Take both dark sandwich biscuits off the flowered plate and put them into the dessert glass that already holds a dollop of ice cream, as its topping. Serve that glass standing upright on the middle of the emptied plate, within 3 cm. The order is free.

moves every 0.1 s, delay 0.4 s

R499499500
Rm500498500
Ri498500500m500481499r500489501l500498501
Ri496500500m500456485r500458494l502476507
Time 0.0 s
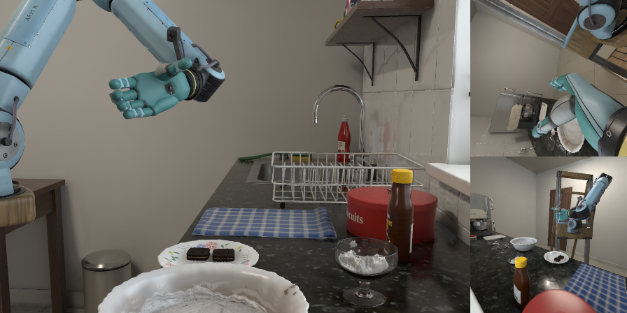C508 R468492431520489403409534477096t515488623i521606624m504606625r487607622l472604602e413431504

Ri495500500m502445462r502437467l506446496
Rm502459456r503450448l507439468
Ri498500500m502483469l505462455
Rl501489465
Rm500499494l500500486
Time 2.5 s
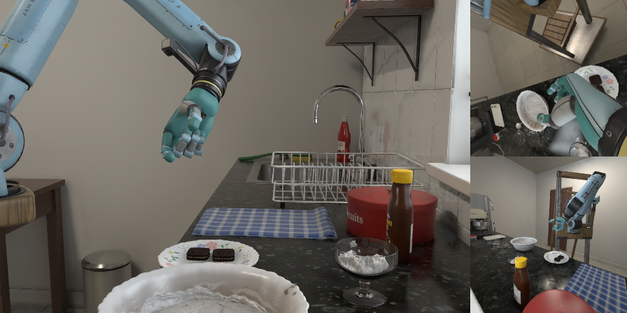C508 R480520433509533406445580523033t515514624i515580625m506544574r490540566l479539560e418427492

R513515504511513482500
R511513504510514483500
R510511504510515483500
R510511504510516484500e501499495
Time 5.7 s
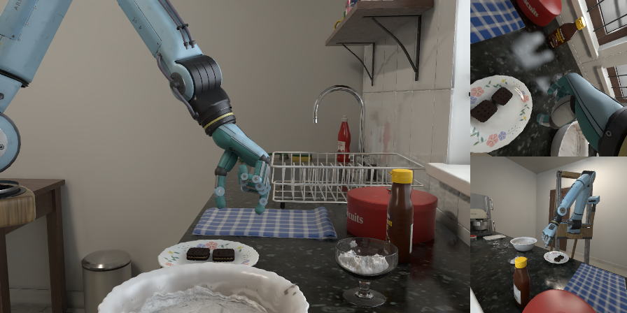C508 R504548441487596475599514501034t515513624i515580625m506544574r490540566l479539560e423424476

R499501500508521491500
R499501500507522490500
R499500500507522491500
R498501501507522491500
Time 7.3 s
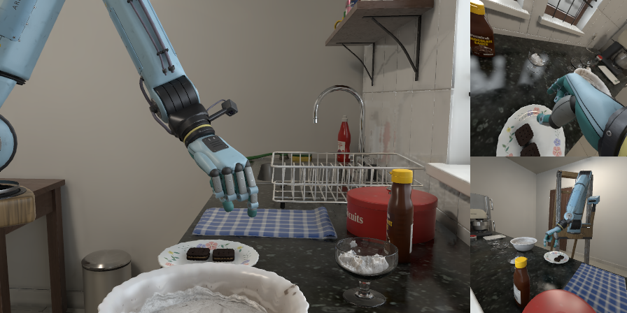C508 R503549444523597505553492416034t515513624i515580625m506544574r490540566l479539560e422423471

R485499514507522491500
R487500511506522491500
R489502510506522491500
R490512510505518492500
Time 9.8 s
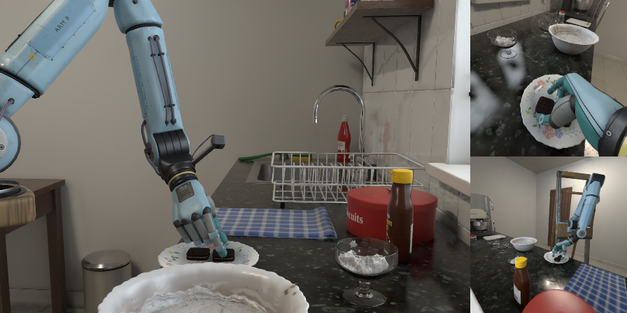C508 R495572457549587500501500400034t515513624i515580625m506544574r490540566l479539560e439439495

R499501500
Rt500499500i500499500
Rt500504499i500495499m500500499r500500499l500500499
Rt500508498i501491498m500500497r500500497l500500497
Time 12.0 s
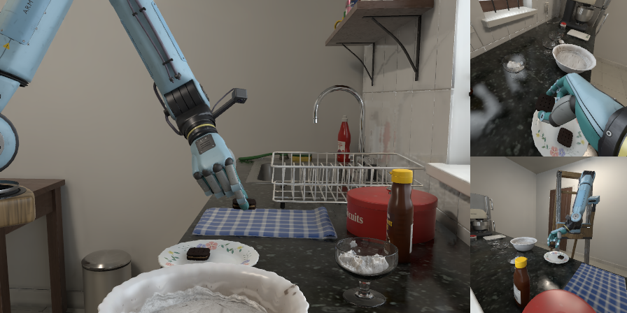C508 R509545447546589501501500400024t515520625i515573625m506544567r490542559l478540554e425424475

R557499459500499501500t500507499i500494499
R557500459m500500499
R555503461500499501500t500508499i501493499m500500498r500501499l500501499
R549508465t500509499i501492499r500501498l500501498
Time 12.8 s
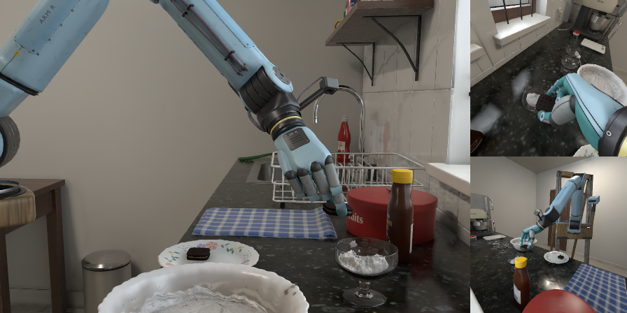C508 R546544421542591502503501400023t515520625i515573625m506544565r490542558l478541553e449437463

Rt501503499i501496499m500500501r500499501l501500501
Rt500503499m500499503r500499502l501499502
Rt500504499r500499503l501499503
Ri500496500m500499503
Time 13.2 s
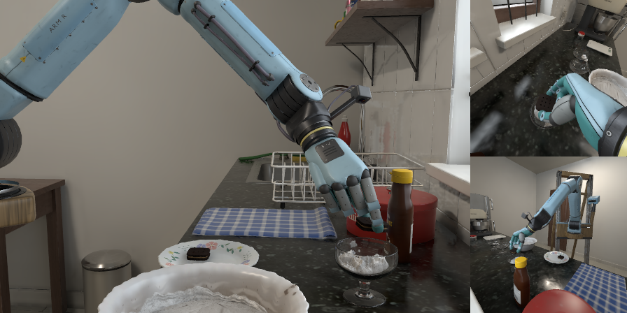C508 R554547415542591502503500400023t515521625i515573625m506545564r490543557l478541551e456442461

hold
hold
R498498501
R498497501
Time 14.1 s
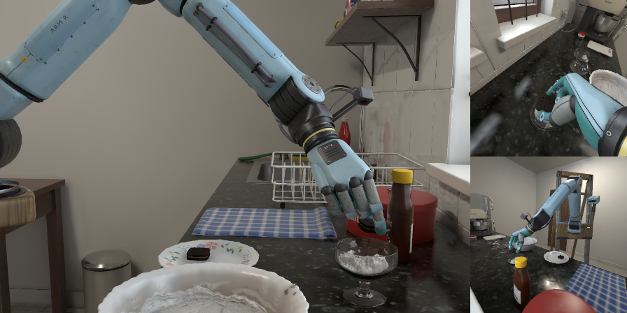C508 R554547415542591501503500400024t515520624i515573626m506544568r490542560l479540554e456442461

R498519500
R499521500
R498521500
R498518500t500503500i501497500
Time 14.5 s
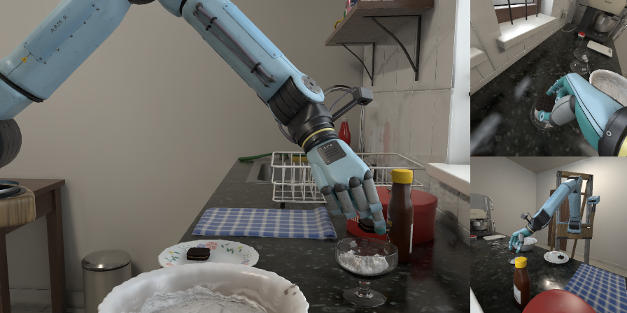C508 R554549415542591501503500400024t515520624i515573626m506544568r490542560l479540554e457443461

R498512500t500501500i500499500
Rt500499500i500501500
R499501500
Rt500499500i500501500
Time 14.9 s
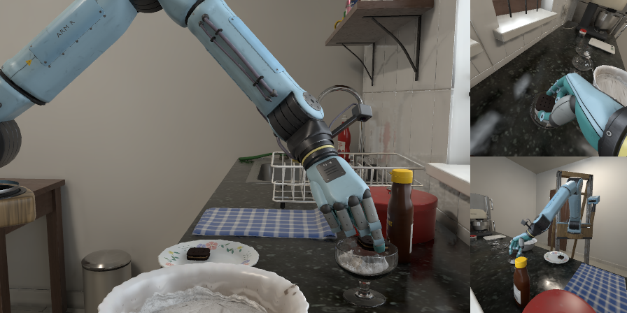C508 R554556415542591501503500400024t515520624i515574626m506544568r490542560l479540554e460447463

Rt500499500i500501500
Rt500497500i500502500
Rt500498500i500503500m500500501r500500501l500500501
Ri500502500m500500504r500499503l500499502
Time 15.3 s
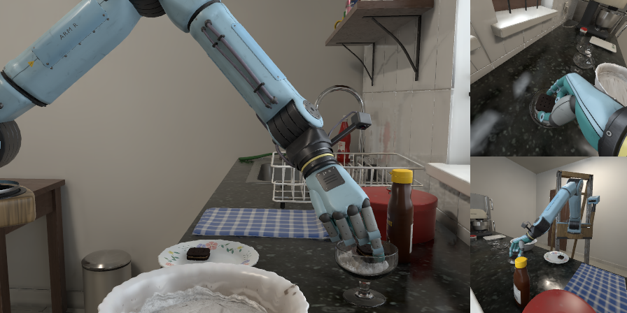C508 R554558415542591501503500400026t515519624i515575626m506544568r490542560l479540554e461448464

Rm500500505r500498503l500499504
Rm500500504r500498503
Rm500500503r500500502
Rr500500502l501500502
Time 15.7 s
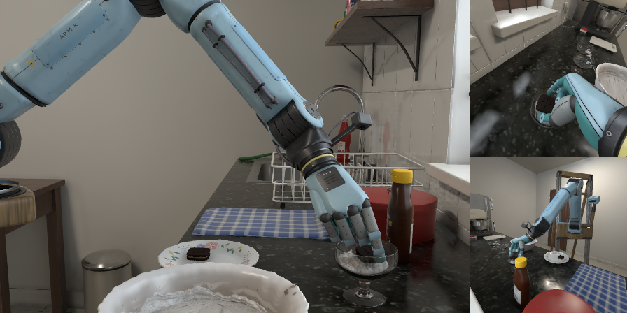C508 R554558415542591501503500400029t515516624i515578626m506543569r490542561l478540555e461448464

Rr500500502
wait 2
R499492500
R499483501
R498469501
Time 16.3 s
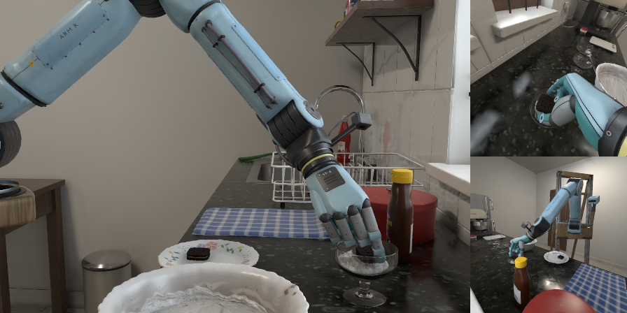C508 R554558415542591501503500400029t515516624i515578626m506543574r490540566l479539560e461448464

R493460503500501499500t500498500i500501500
R478461511500502498500t500497500i500503500e470472504
R461470521500503498500e463470515
R448483530e461471522
R441493533500502499500e460474523
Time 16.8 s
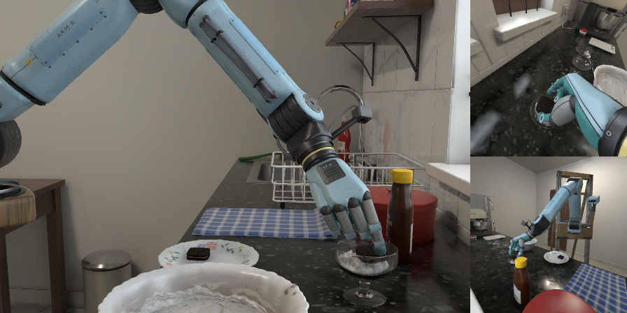C508 R554552415542591501503500400029t515516624i515578626m506543574r490540566l479539560e457444462

R439499535500503499500e461477522
R438501535e461479519
R438502535500503499500
R438502534
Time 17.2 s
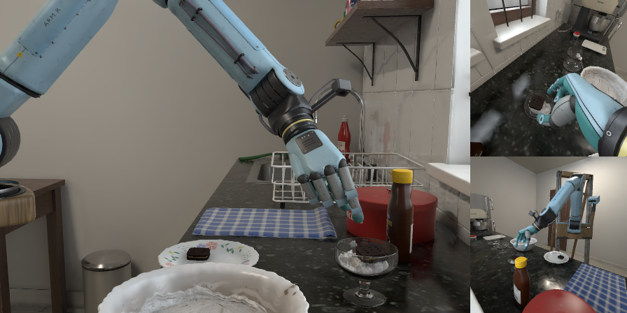C508 R542543422544590500501500400033t515514624i515580626m506543574r490540566l479539560e445434468

R438504535500503499500
R438506534500503499500
R439512534500503499500
R441518533500502499500
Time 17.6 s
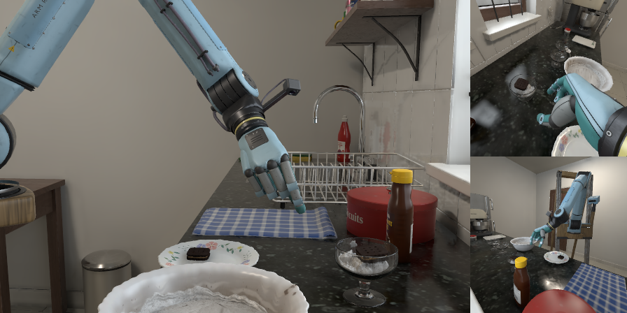C508 R522543434545589499498500400033t515514624i515580626m506543574r490540566l479539560e432427474

R444527531500502499500
R448534529500503499500
R455538525
R463538521501502499500
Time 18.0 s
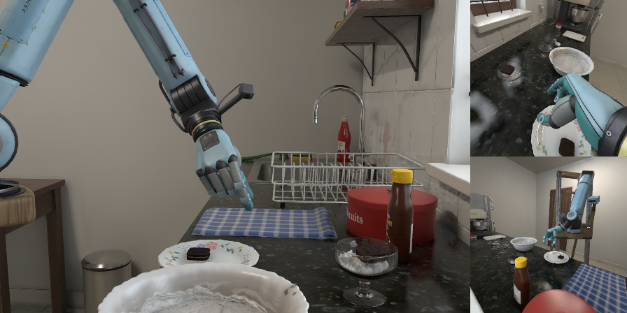C508 R502546446547588497495500400033t515514624i515580626m506543574r490540566l479539560e422424477

R473532514
R480524510500501500500
R488514505500501500500
hold
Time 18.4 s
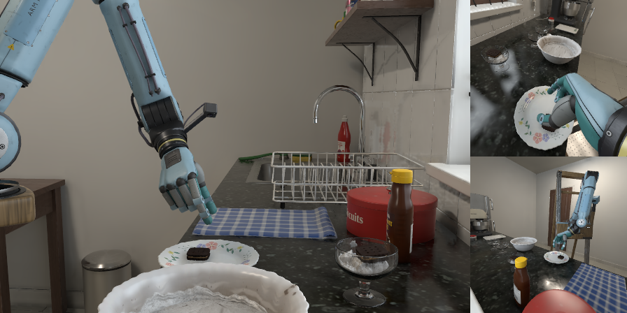C508 R486557456548588496492500400033t515514624i515580626m506543574r490540566l479539560e424427487

hold
hold
hold
hold
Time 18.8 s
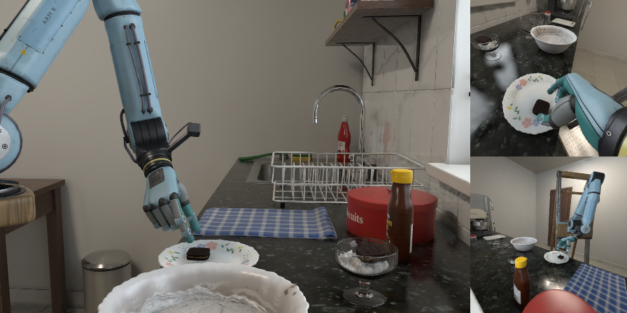C508 R480565459549587495491500400033t515514624i515580626m506543574r490540566l479539560e427431493

hold
hold
R500499499
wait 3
R502503499
R505508499500501500500
R507513499
R507516499
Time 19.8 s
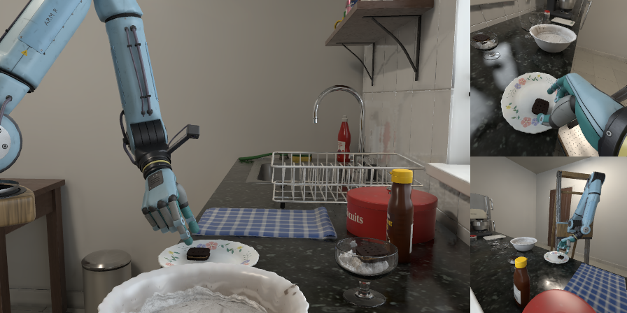C508 R480566459548587496491500400033t515514624i515580626m506543574r490540566l479539560e427431493

R504516499
R502515499t500502500i500498500
R500510500t500506500i500495500e507511511
R500506500i500495500e504507508
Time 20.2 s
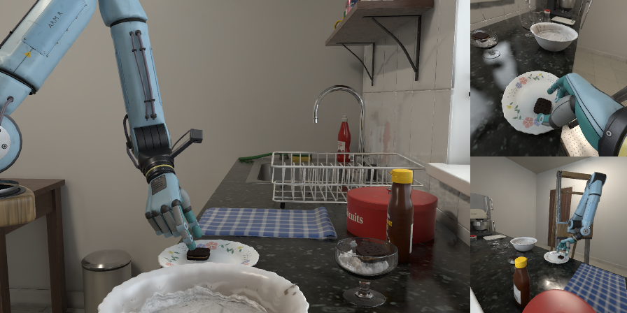C508 R482569459548587495490500401033t515514624i515580626m506543574r490540566l479539560e431435496

Rt500505500i500494500e501504505
R499502500t500504500i500494500
R499501500i500493500
Ri501496499
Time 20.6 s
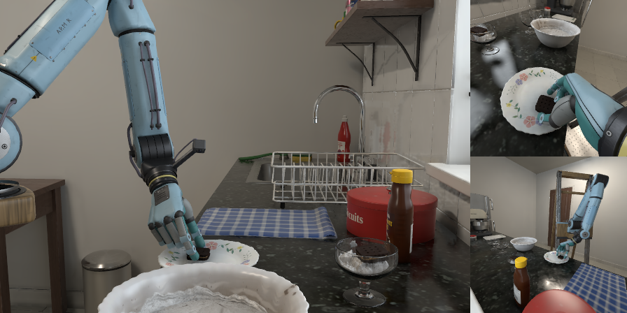C508 R483573458548587495490500401027t515518624i515577626m506543574r490540566l479539560e435439499

Rt500506499i501492498m500500497r500501498l500500498
Rt500508498i501491498r500500497
Rt499509498m500500497r500500497l501500497
Rm500500497r500500497
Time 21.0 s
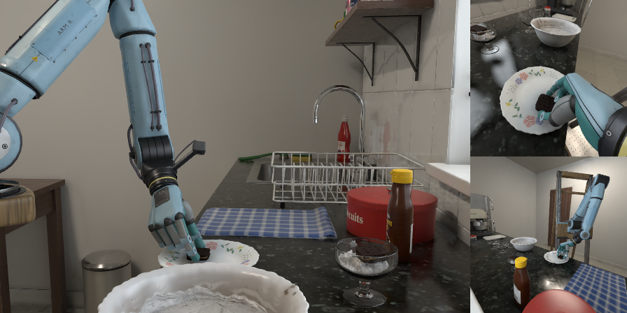C508 R483574458548587495490500401024t516520625i515573626m506543574r490540566l479539560e435439500

Rm500500497r500500497l501501497
Ri501491499m500500497r500500497
R499496499
R499490499m500500497r500501497l500500498
R501479498
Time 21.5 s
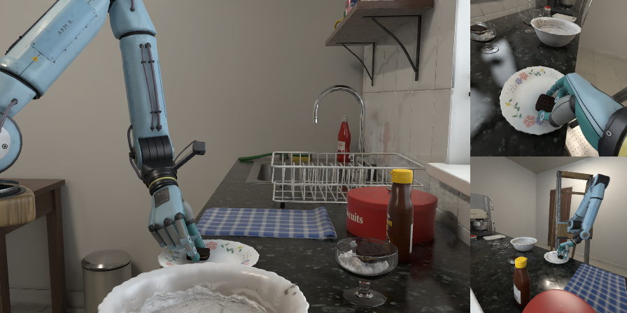C508 R483574458548587495490500401023t516520624i515573625m506543570r490540562l479539556e435439500

R504468497t501509499m500500497l500500498
R507457495500499500500r499501498l500501498
R511448492500498500500
R517444487500497500500m500501499l500501499
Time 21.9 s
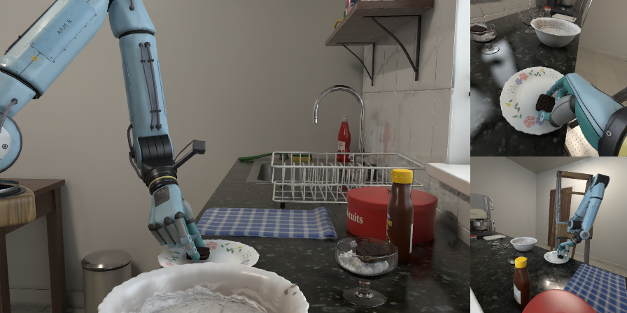C508 R483572458548587495490500401023t515520624i515573626m506543566r490541559l479540554e433437498

R526445482500497500500m500501499r500502499l500501499
R535454475500497500500
R543466470500497500500
R549478466500497500500
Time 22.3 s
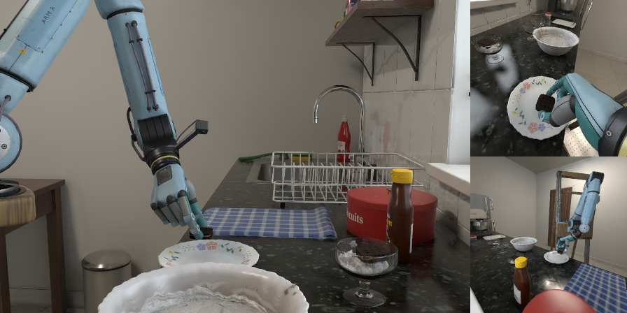C508 R485558457548587496491500400023t515520624i515573626m506543564r490542556l479541552e422426485

R553487464500497499500
R554494463500497499500
R555497463500497499500
R555498462500497499500
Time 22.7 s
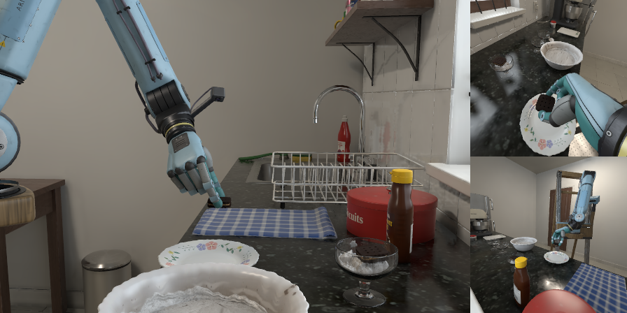C508 R497544449548588498495500400023t515520624i515573626m506544563r490543556l478542551e419422475

R555499463500497499500
R554500463499497499500
R554502463
R551505465500498500500
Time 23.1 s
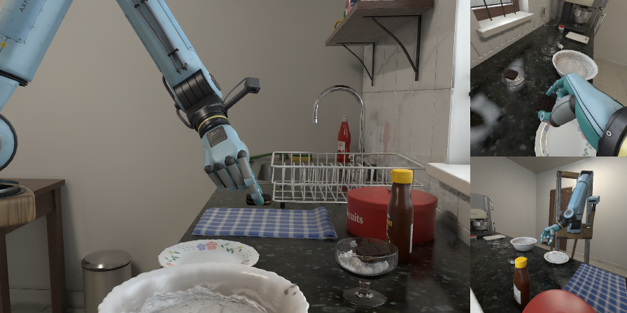C508 R515542436548588499498501400023t515520624i515573626m506544563r490543556l478542551e430426473

R546508468500498500500
R537510474500498499500t502509499m500501499
R527511482500498499500e524518495
R516508489e516513499
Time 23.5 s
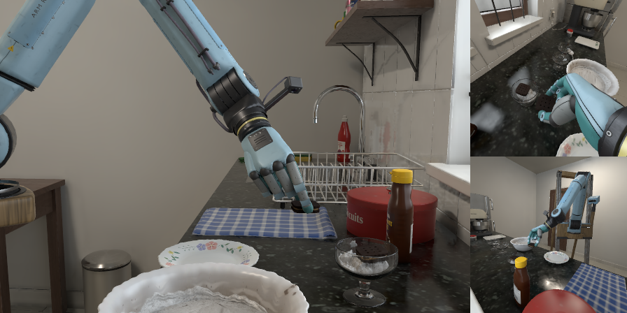C508 R534543424548588500501500400023t515520624i515573626m506544563r490543556l478542551e443433469

hold
hold
hold
R499499500
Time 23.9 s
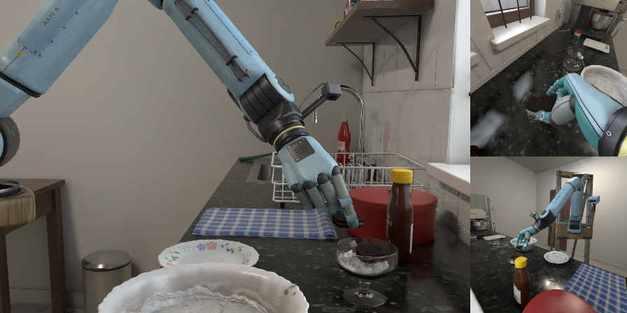C508 R546547416548588502503500400024t516520625i515573626m506545562r490543556l478542551e451439465

hold
hold
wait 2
R498498501
hold
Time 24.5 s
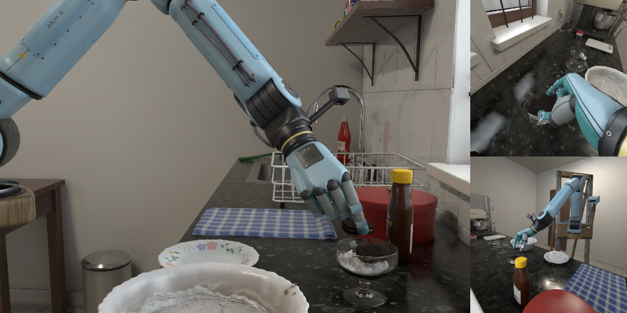C508 R547547415548588502503500400024t516520625i515573626m506545562r490543556l478542551e452440466

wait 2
R499503500
R499508500
R499514500
R498517501
R498517501
R498514500t500506499i501493499
R499509500t500502500i500498500
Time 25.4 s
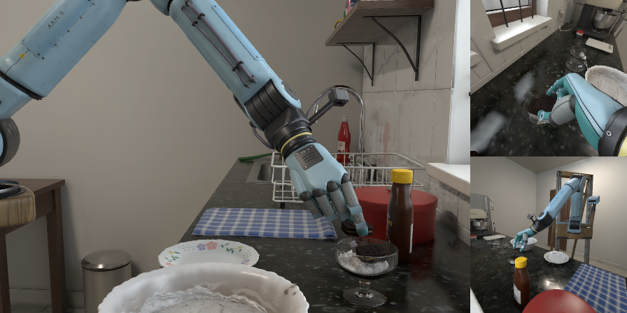C508 R547549415548588502503500400024t516520625i515573626m506545562r490543556l478542551e453441467

Rt500499500i500501500
hold
Rt500499500i500501500
Rt500499500i500501500
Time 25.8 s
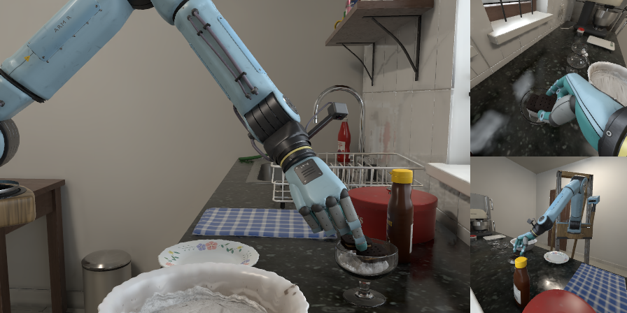C508 R547555415548588502503500400024t516520625i515573626m506545562r490543556l478542551e457444469

Rt500497500i500503500
Rt500497500i500503500
Rt500498500m500499505r500499502l500499501
Rm500498507r500498506l501498505
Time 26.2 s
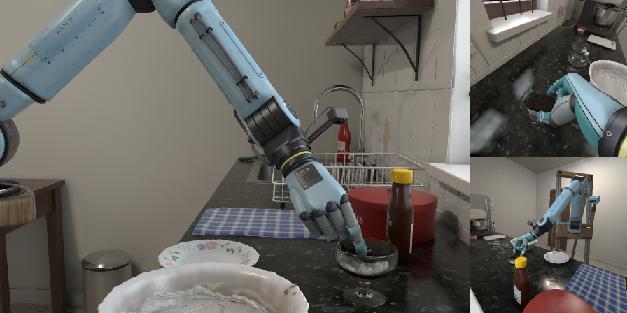C508 R547556415548587502503500400026t516519625i515575626m506545562r490543556l478542551e457444469

Rt499500500m500498507r500498504l500499504
Rm500500506r500497504l500499503
Rm500500505r500498504l501498503
Ri500499500
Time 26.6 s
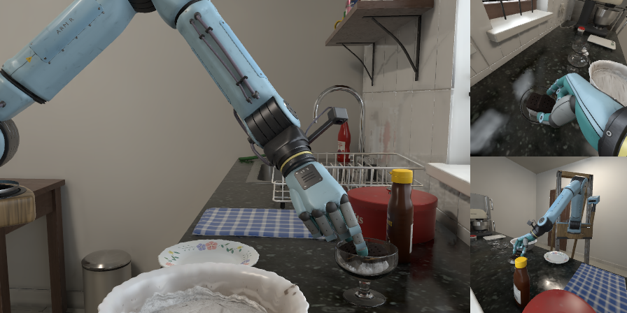C508 R547556415548587502503500400030t516516625i515578626m506545565r490543557l478541551e457444469

Rl501499502
Rr500501501l500500501
Rr500501501l500501501
R499496500r500501501
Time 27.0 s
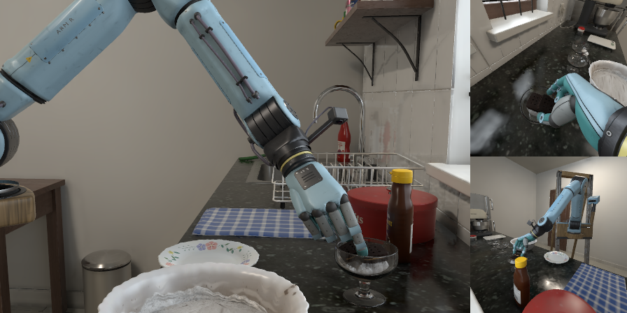C508 R547556415548587502503500400029t515516625i515578626m506543573r490539563l479539557e457444469

R499492500l500501501
R499485500499500499500r500500501
R500478501498500498500
R501476502497499497500
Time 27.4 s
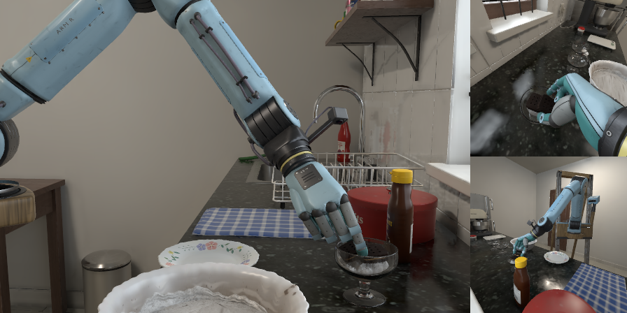C508 R547556415548588502503500400029t515516625i515577626m506543574r490540565l479539558e457444469

R502478502496500496500
R501484501496500497500
R500490501
hold
